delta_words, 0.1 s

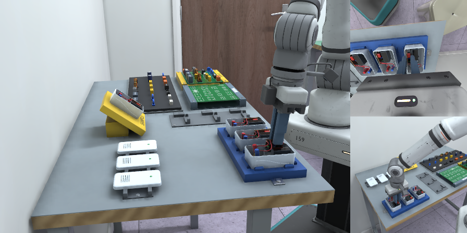R 211 310 700, -10 99 -1, 10 0 -100, 10. Camera 1200, -1 34 94, 100 3 0

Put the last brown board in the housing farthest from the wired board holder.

R left 1 down 1 tipright 2 close 3
